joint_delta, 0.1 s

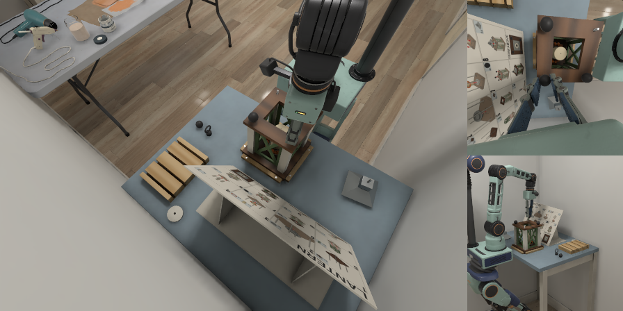R joints -3 3 15 105 -1 78 -90, 384 108 243, -10 -3 -100, -95 -30 10, 26. Torso joints 284. Base. Camera 692 203 698, -33 -33 -88, -63 78 -6

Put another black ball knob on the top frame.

R500500500505500496494490 B500500500
